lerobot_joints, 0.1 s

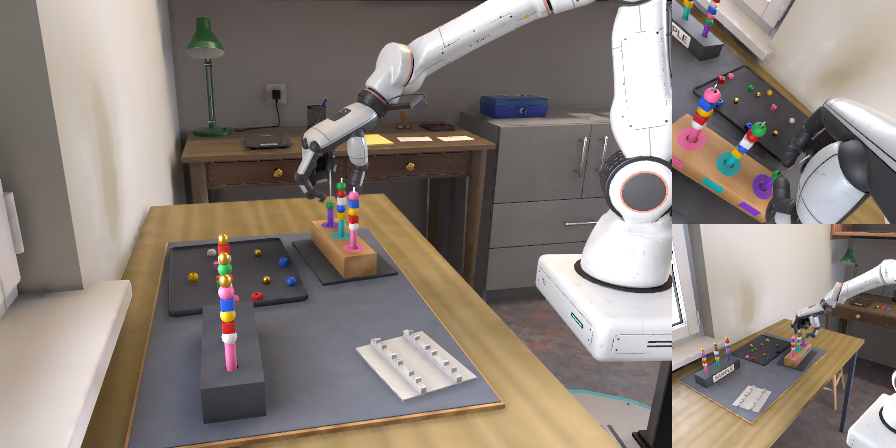R joints 20 4 115 35 42 -83, 616 -77 102, 9 3 -100, 94 34 9, 7, tips 24 46 155, 25 86 157, 10 63 94, -14 59 82, -31 58 75. Torso joints 329. Base. Camera 623 981 427, -2 -94 -33, -100 2 0
{"j1.pos": 19.8, "j2.pos": 3.6, "j3.pos": 114.6, "j4.pos": 35.4, "j5.pos": 41.9, "j6.pos": -82.5, "grip.pos": 5, "thumb_x.pos": 24.4, "thumb_y.pos": 46.5, "thumb_z.pos": 154.8, "index_x.pos": 25.0, "index_y.pos": 86.1, "index_z.pos": 156.9, "middle_x.pos": 9.5, "middle_y.pos": 62.8, "middle_z.pos": 93.9, "ring_x.pos": -14.0, "ring_y.pos": 59.2, "ring_z.pos": 82.0, "little_x.pos": -31.1, "little_y.pos": 58.1, "little_z.pos": 74.7, "t1.pos": 329.1, "forward.pos": 0.0, "left.pos": 0.0, "turn_left.pos": 0.0}

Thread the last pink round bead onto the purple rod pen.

{"j1.pos": 19.7, "j2.pos": 2.0, "j3.pos": 112.1, "j4.pos": 30.7, "j5.pos": 45.2, "j6.pos": -78.7, "grip.pos": 5, "thumb_x.pos": 24.4, "thumb_y.pos": 46.5, "thumb_z.pos": 154.8, "index_x.pos": 24.7, "index_y.pos": 86.9, "index_z.pos": 156.8, "middle_x.pos": 8.5, "middle_y.pos": 61.8, "middle_z.pos": 103.9, "ring_x.pos": -14.0, "ring_y.pos": 57.2, "ring_z.pos": 90.0, "little_x.pos": -31.1, "little_y.pos": 57.1, "little_z.pos": 79.7, "t1.pos": 329.2, "forward.pos": -0.1, "left.pos": 0.0, "turn_left.pos": 0.0}
